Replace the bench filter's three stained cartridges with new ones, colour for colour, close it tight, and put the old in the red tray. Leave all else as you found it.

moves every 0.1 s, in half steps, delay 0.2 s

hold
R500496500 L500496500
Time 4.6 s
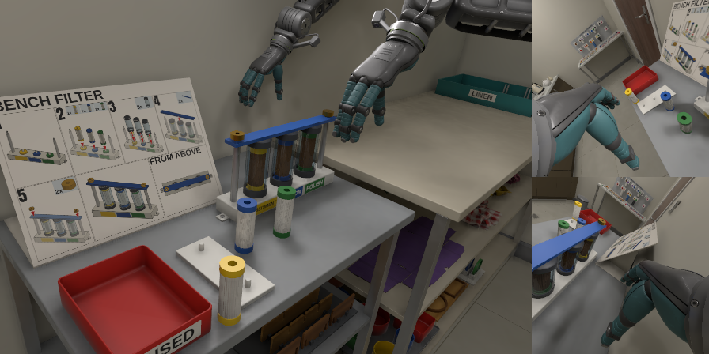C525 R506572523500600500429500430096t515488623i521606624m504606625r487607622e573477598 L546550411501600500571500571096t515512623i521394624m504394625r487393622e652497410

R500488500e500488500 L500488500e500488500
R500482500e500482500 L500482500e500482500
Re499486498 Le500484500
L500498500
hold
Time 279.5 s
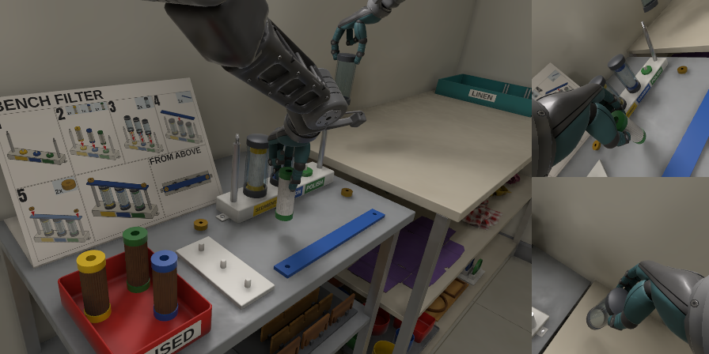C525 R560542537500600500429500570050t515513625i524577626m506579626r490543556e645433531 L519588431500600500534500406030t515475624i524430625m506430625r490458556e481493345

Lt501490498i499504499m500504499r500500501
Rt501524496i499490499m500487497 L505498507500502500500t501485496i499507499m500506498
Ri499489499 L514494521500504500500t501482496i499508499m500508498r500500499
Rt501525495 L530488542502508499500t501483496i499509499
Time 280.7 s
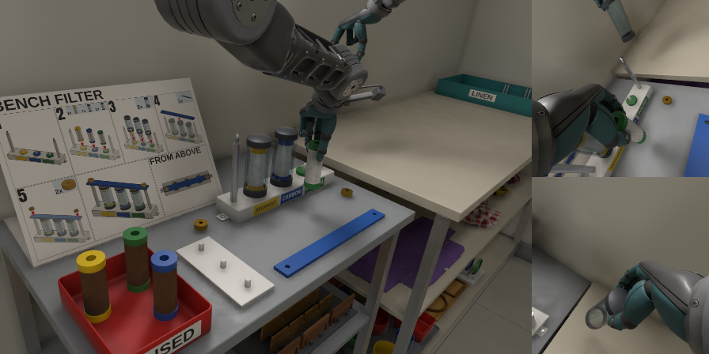C525 R560542537500600500429500570050t515513624i524577625m507579626r490543556e645433531 L536581459500600500517500402031t516476624i524430625m506430625r490457557e488502364

L493476605500516500500t501487497i499506499m500505499e485502590
L490478597500514500500t501484496i499508498m500507498r500500499e485498584
Rt501522496i499491498 L491482582500512500500t501488497i499507498m500506498r500499498
L491494558502510499500t500491498i499505499m500505498r500499498
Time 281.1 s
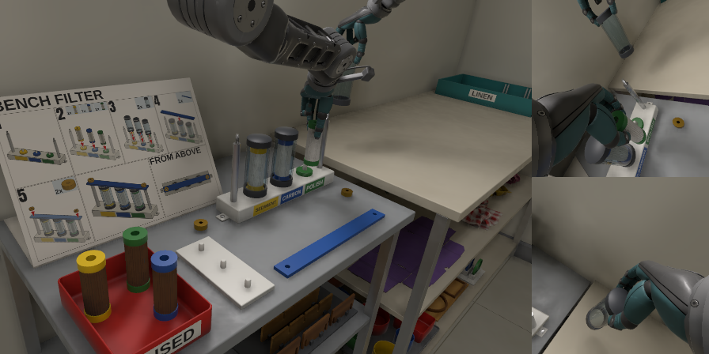C525 R560542537500600500429500570050t515513624i524577626m507579626r490543556e645433531 L536576480500600500506500400029t516475624i524430625m506430625r490458559e488504381

L496510531t500493499m500504499r500499498
L497516510t500493499i499504499
Rt502524496i498490499m500487497 L500510500
Lt500494498i500503499m500503499
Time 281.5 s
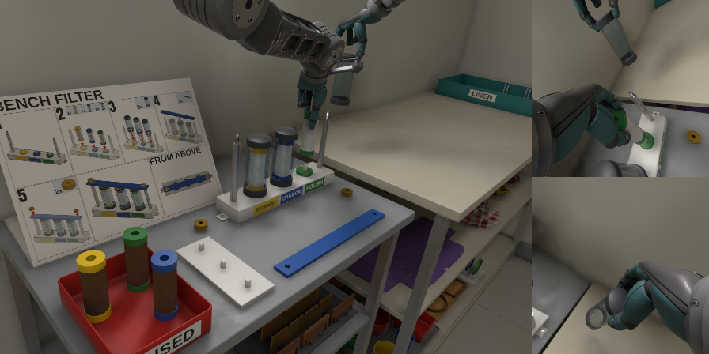C525 R560542537500600500429500570050t515513624i524577625m507579626r490543556e645433531 L534576491500600500500500400030t516475624i524430625m506430625r490457556e487503392

Lt500495499r500500501
Rt501524496 L500500500i500502500m500502499r500501501
L500502500t501490498i499504500m500504499
L500514500t501487497i499506499m500505498
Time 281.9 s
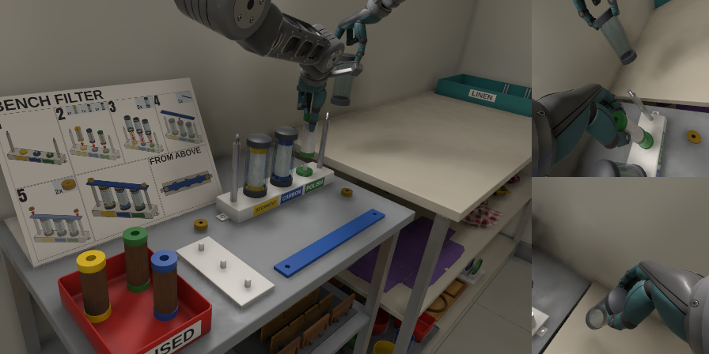C525 R560542537500600500429500570050t516513624i523577625m507579626r490543556e645433531 L534577491500600500500500400030t516476624i524431625m506430625r490457557e487503392

L500526500r500499499
Rt501523496 L500530500t501490498m500505499
L500528500t500492498i499505499
L500526500i499504499m500504499
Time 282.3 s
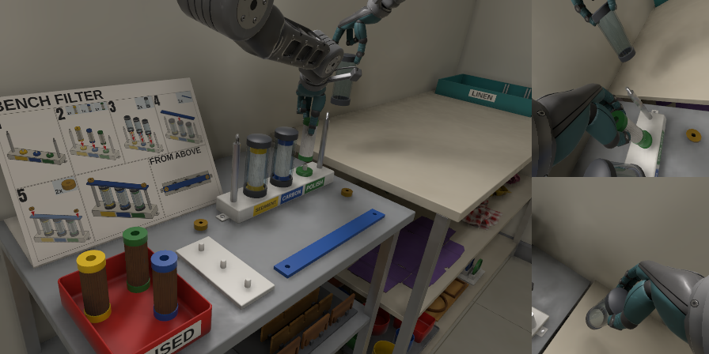C525 R560542537500600500429500570050t515513624i523577625m507579626r490543556e645433531 L534580491500600500500500400029t516475624i524431625m506430625r490457557e488503393

L500526500t501489498i499505499m500505499
L500524500t502480495i499510498m500509497r500501501
L501524497t503471490i498514496m500513495
L501522496t503472491
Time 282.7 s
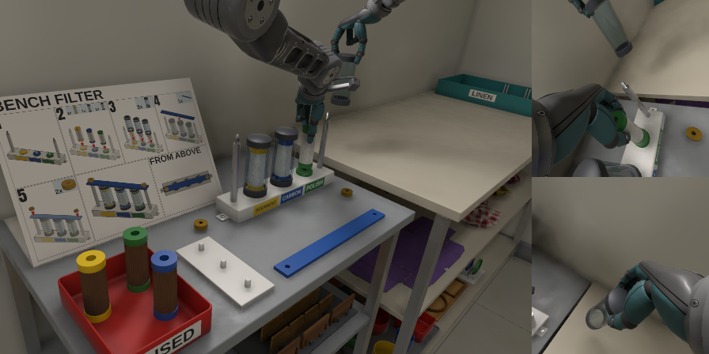C525 R560542537500600500429500570050t515513624i523577625m507579626r490543556e645433531 L535585491500600501500501400029t516475624i524431625m506430625r490457556e490504394

Lt502474491r500499499
L496510495498500501500t502475492m500513496
Lt502476493i499512497m500512497
Lt502478493
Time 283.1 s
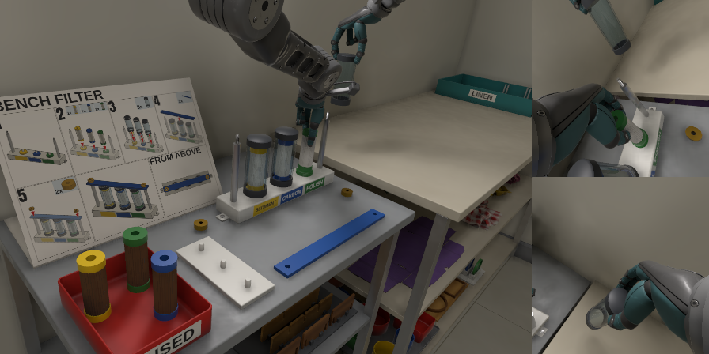C525 R560542537500600500429500570050t515513624i523577625m507579626r490543556e645433531 L535587491500600501500501400028t516474624i523431625m506431625r490457556e492504394

L499506498t501488497i499506499m500506498
L502502499t500499500i499500500m500500499
Lt500502500i499498500m500498500
L502500499t500504500i500496500m500496500
L500490500t500507500i500494500m500494500r500501503
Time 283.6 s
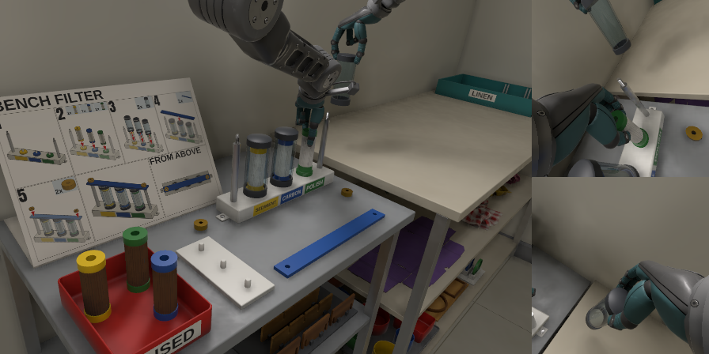C525 R560542537500600500429500570050t515513624i523577625m507579626r490543556e645433531 L535587491500600500500500400029t516475624i524431625m506430625r490457556e492504395

L501470502i500494500m500494500r500501505e485496499
L499456503t499488500i500512500m500511500r500503509
L501448502t499487500i500512500m500512500
L500460500t500488500i500512500m500512500
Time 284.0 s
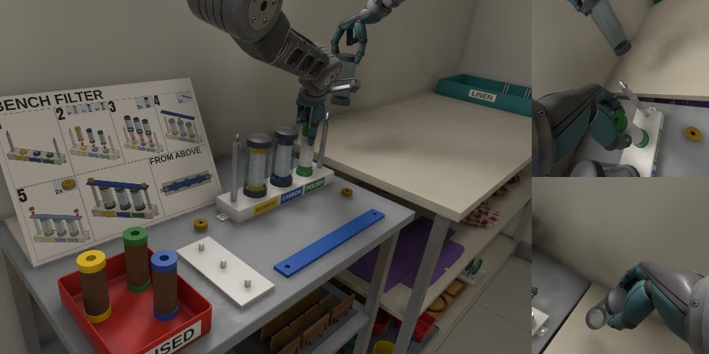C525 R560542537500600500429500570050t515513624i523577625m507579626r490543556e645433531 L535585491500600500500500400042t516482624i523424625m506424625r490458559e491504394

Lt501491498i499504499m500504498
Lt501492497i500505498m500504498r500500499
L502500499t500493498i500505499m500504499r500499498
Lt500499500i500502500m500501500r500500501
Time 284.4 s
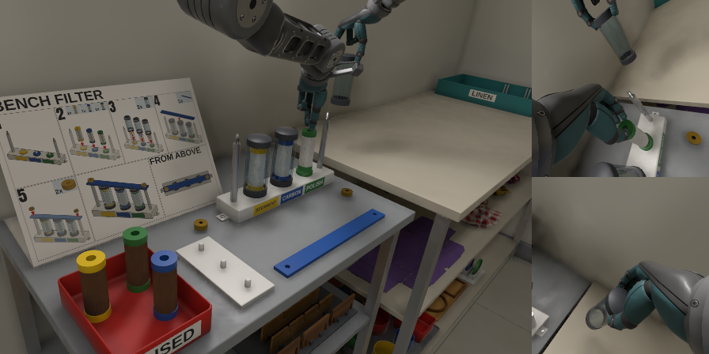C525 R560542537500600500429500570050t515513624i523577625m507579626r490543556e645433531 L535577492500600500500500400016t515468624i523438626m506437625r490460566e488503393

Lt502483494i498509497m500508497r500500499
L499506498t500499500i500502500m500502500r500500501
L499518496t501488496i499507498m500508498r500500498
L497526492t499511504i501495502m500496503r500500502
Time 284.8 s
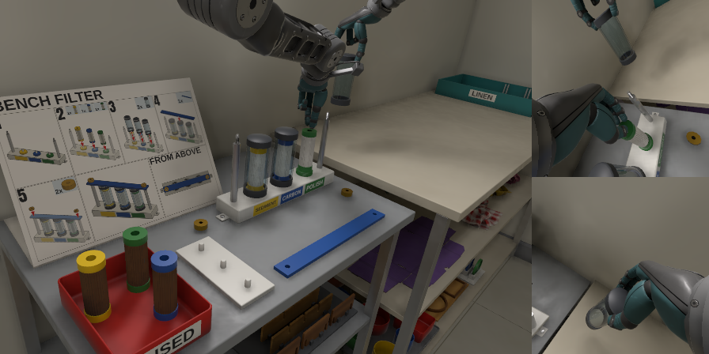C525 R560542537500600500429500570050t515513624i523577625m507579626r490543556e645433531 L535577491500600500500500400002t516460621i523443624m506440623r490460565e488503393

L497526491t499511504
L493526487i501492502
Lt499510503i501493502m500496502
Lt499511503i502492502m501495502
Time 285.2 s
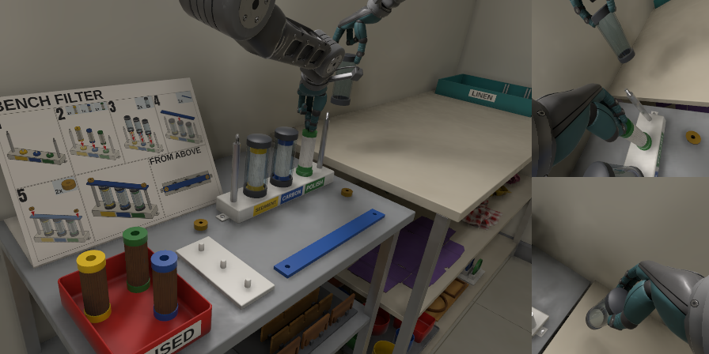C525 R560542538500600500429500570050t515513624i523577625m507579626r490543556e645433531 L535579491500600501500501400001t516459622i523444624m506443624r490460566e489503393

Lt499512503i502492502
Lt498514503i502492502m501494502
R499498498 L494522489t498515503i501491502
R485500488500492500500 L496508495t498516504i501491503m500494503
R468500475500482500500 L497494497t498515503m500495502
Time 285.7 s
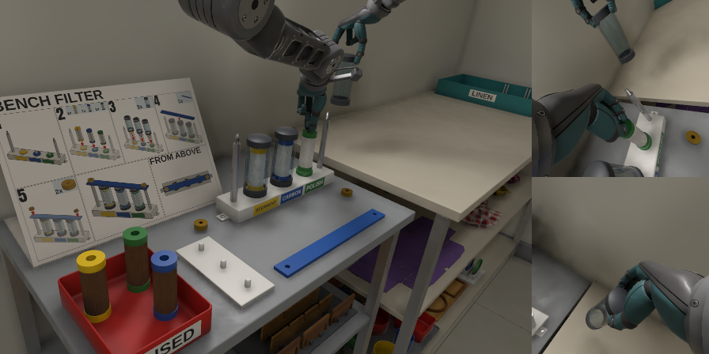C525 R560542538500600500429500570050t515513624i523577625m507579626r490543556e645433531 L535579491501600501500501400003t516460622i523442624m506441624r490460566e489503393

R448502461500470500500 L497480497t498513503i500499501
R440500456500464500500 L492466490500498500500t500506500i499499499m500492501e481498488
R436502453500460500500 L475460464500490500500t501510498i499488498m500485499e471498459
R440502449500460500500 L457464433500484500500t501510498i500485499m500485499e468496427
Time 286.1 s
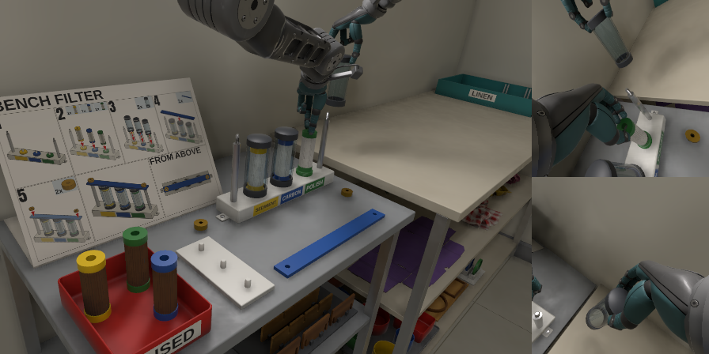C525 R554542533500600500421500562050t515513624i523577625m507579626r490543556e643436532 L535577491500600500500500400026t514476626i524434627m507436626r490460566e488503392

R448502444500460500500 L446468409500480500500e466490404
R454502442500460500500 L442472402500480500500i500495500e464484398
R463502439500460500500 L441480400500478500500e468478397
R470502434498460501500 L440488398498474501500e473472399
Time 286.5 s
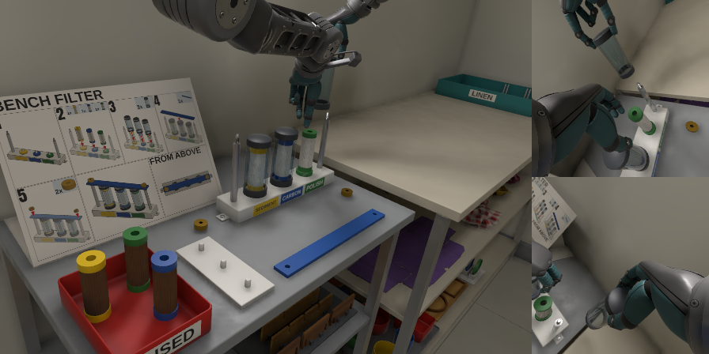C525 R542543523500600500407500538050t515513624i523577625m507579626r490543556e638444534 L528570479500600500509500400051t515486624i524420626m507420626r490460566e482502380

R479502429498460501500 L440494396498474501500
R485502427500460500500 L439498399500474500500
R492504422500460500500 L438502397500476500500
R496502423500462500500 L439502399500476500500e472446416
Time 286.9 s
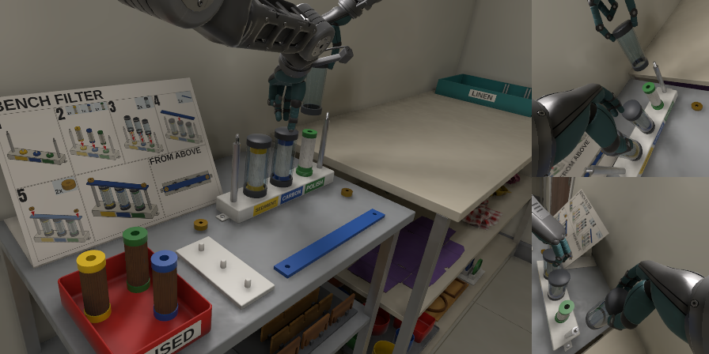C525 R536543510500600500401500510050t515513624i523577625m507579626r490543556e634449535 L515566459500600500526500403053t515488624i524419626m507419626r490460566e476497359

R496502436500468500500 L439500399498478501500e469440424
R497504450499474498500 L439500399500478500500e471436430
R498510471499484498500 L440502398500476500500e473432435
R499516485 L440502403500476500500
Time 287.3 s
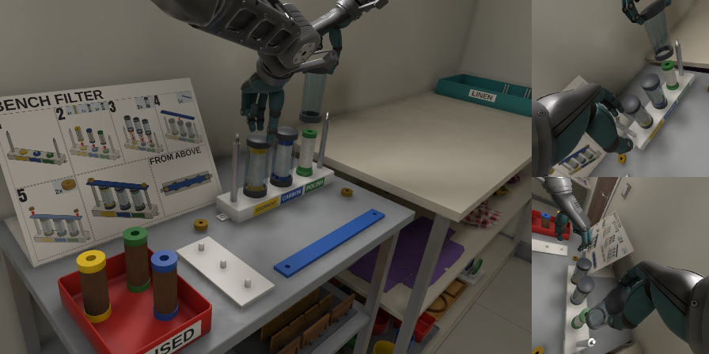C525 R534543495499600501401500484050t515513624i523577625m507579626r490543556e630453536 L503566438500600500542500409054t515488624i524419626m507419626r490460566e470486341

R501514496t500522496i500491499m499488497 L451500422498482501500
L467500444498488501500
L484500474
hold
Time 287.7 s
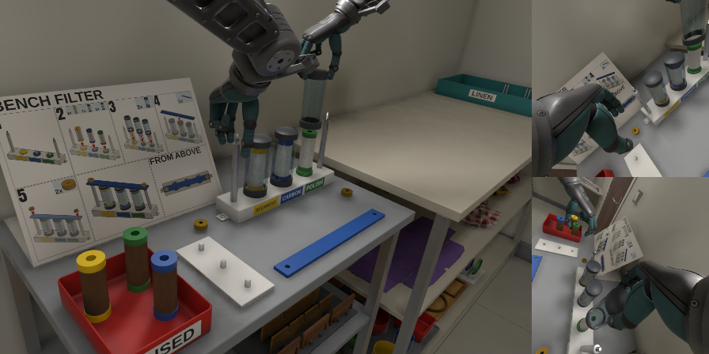C525 R534546490500600500403500477050t515513624i524577625m506579626r490543556e628456536 L491566419500600500555500417054t515488624i524419626m507419626r490460566e465473330

L500502500
Rt501521497
hold
R498506501
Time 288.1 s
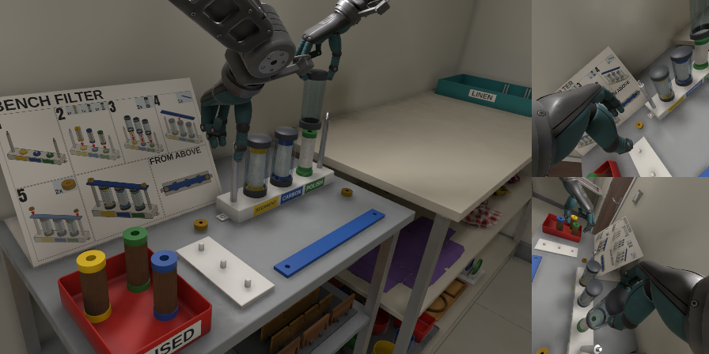C525 R534546491500600500403500477049t515514624i524577625m506579626r490543556e628456536 L489566415500600500557500418054t515488624i524419626m507419626r490460566e464470328

R496520499
R495542498e482522498
R497566499e476534494
R500586500e476544487
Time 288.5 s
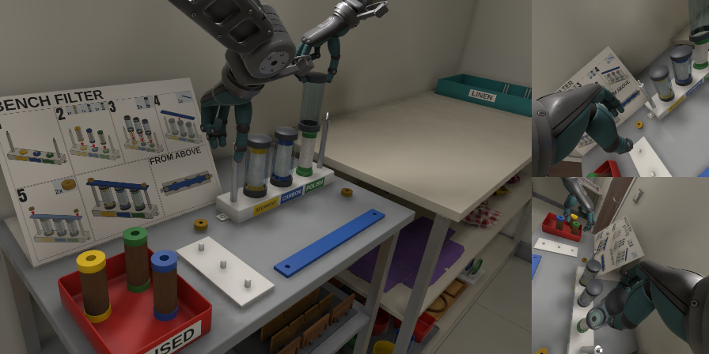C525 R533549491500600500403500477049t515513624i524577625m506579626r490543556e627457536 L489566415500600500557500418054t515488624i524419626m507419626r490460566e464470328

R504602499t503522497i498491499e478552480
R500586500
R501566502
R500544500t502520497m501488497
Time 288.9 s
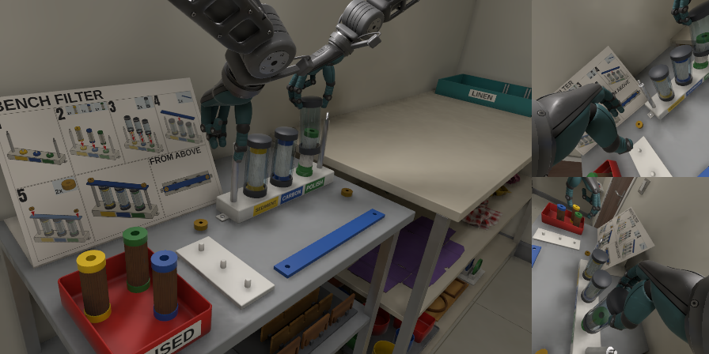C525 R533566490500600500403500477049t515514624i524577625m506579626r490543556e623465534 L489566415500600500557500418054t515488624i524419626m507419626r490460566e464470328

R501530502
R501522502t502519497i499492499
R500520500t501518497m500489497
R499514498
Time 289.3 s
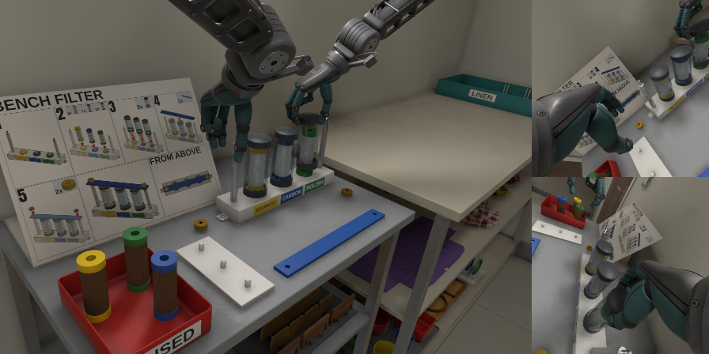C525 R533575490500600500403500478049t516514625i524577626m506579626r490543556e620471531 L489566415500600500557500418054t515488624i524419626m507419626r490460566e464470328

R502508499
Rt501524496i499491499m500488498
Rt501527495i499489498m500487497
Rt501528494
Rt501526495
